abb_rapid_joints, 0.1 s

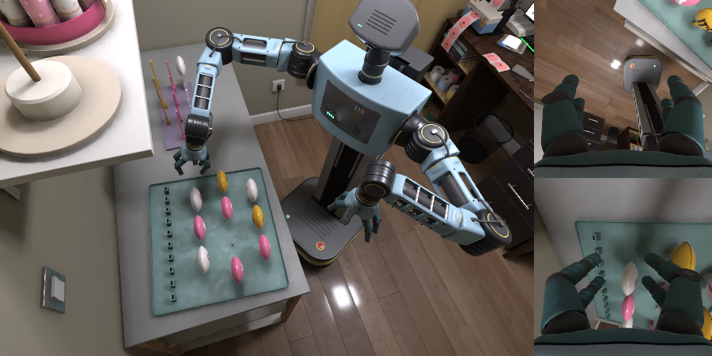R joints 97 59 -109 100 -103 74 76, 525 -319 168, 20 -13 -97, -82 52 -24, 56, tips 19 -36 130, 19 36 131, -19 36 131, -19 -36 131. L joints 82 65 -59 131 -77 110 -22, 345 222 319, 0 0 -100, 0 -100 0, 112, tips 19 66 131, 19 -66 131, -19 -66 131, -19 66 131. Torso joints 728. Base. Camera 802 298 1157, -38 -35 -86, -71 70 3
T_ROB_R: MoveAbsJ [97.5,59.5,-108.7,100.3,-102.6,73.6,75.8], vmax, fine, tool0;
T_ROB_R: g_MoveTo 56.3;
T_ROB_R: Set_thumb [18.6,-36.4,130.4];
T_ROB_R: Set_index [18.6,36.1,130.9];
T_ROB_R: Set_middle [-18.6,36.0,130.8];
T_ROB_R: Set_ring [-18.6,-36.0,130.7];
T_ROB_L: MoveAbsJ [82.0,65.2,-59.3,131.3,-76.6,109.7,-22.5], vmax, fine, tool0;
T_ROB_L: g_MoveTo 111.7;
T_ROB_L: Set_thumb [18.6,66.1,131.0];
T_ROB_L: Set_index [18.6,-66.1,131.0];
T_ROB_L: Set_middle [-18.6,-66.1,131.0];
T_ROB_L: Set_ring [-18.6,66.1,131.0];
Set_torso [728.4];
Set_base [0.0,0.0,0.0];

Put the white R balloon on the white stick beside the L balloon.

T_ROB_R: MoveAbsJ [95.3,48.4,-108.5,93.2,-102.4,71.9,80.6], vmax, fine, tool0;
T_ROB_R: g_MoveTo 56.8;
T_ROB_R: Set_thumb [18.6,-36.6,130.4];
T_ROB_R: Set_index [18.6,36.4,131.0];
T_ROB_R: Set_middle [-18.6,36.3,130.8];
T_ROB_R: Set_ring [-18.6,-36.4,130.7];
T_ROB_L: MoveAbsJ [82.0,65.2,-59.3,131.3,-76.5,109.7,-22.5], vmax, fine, tool0;
Set_base [0.0,0.1,0.0];
